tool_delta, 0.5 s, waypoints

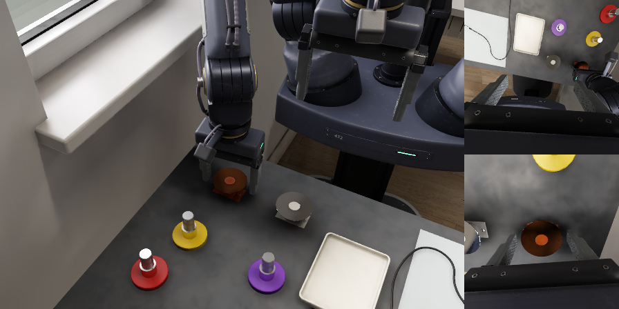R -1 618 569, 0 100 0, -94 0 35, 82. L 149 342 454, 0 100 0, -94 0 35, 110. Camera 649, 0 70 72, 100 -1 0

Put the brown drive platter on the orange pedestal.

R500500445500500500500 L500500500500500500500
